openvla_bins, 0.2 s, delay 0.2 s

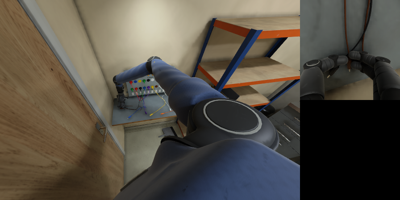R -323 72 1180, -8 76 64, -15 63 -76, 4, tips 0 -17 158, 15 6 160, -15 13 160. Base. Head -44 46. Camera 914, 0 -69 -73

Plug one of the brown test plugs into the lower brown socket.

131 109 103 128 128 128 0 128 130 128 128 126 128 128 126 128 128 128 128 128 128
